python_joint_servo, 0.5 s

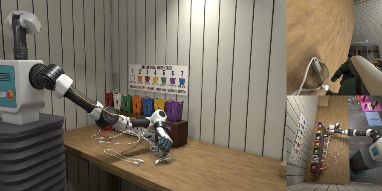R joints 35 34 41 -16 -108 66, 307 -615 42, -58 19 -79, -31 -95 0, 11, tips 15 28 124, 15 65 125, 6 44 74, -10 40 66, -21 39 59. Torso joints 415. Base. Camera -845 -1107 530, 88 45 -14, 46 -89 0
arm.servo_j([0.604, 0.588, 0.718, -0.282, -1.889, 1.152])
arm.gripper.move(0.011)
arm.move_thumb(0.015, 0.028, 0.124)
arm.move_index(0.015, 0.065, 0.125)
arm.move_middle(0.006, 0.044, 0.074)
arm.move_ring(-0.010, 0.040, 0.066)
arm.move_little(-0.021, 0.039, 0.059)
torso.move(0.415)
base.move(0.000, 0.000, 0.000)

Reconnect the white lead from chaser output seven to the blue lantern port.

arm.servo_j([0.663, 0.571, 0.615, -0.337, -1.865, 1.133])
arm.move_thumb(0.014, 0.028, 0.124)
arm.move_index(0.015, 0.065, 0.126)
arm.move_middle(0.006, 0.043, 0.074)
arm.move_little(-0.022, 0.039, 0.059)
